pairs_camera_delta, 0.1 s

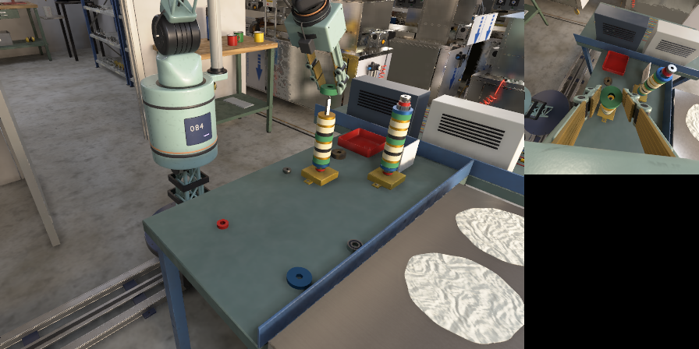R 199 -267 994, 34 47 81, 79 33 -52, 53. Camera 609, 2 -85 -52

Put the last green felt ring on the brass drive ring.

position x=+0 y=+8 z=+6 rotation rx=-0.1 ry=-0.1 rz=+0.0 grip=-10
